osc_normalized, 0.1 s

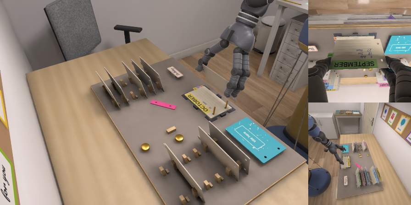R 695 -105 126, 45 3 -89, 6 100 6, 140, tips 0 -87 175, 15 76 179, -15 76 182. Base. Camera 1160 328 571, -35 -66 -67, -87 50 -3

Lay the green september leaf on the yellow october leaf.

[0.083, -0.002, -0.076, 0.002, 0.070, 0.005, -0.65, 0.000, 0.000, 0.000, 0.000, 0.000, 0.000, 0.000, 0.000, 0.000, 0.000, 0.000, 0.000]
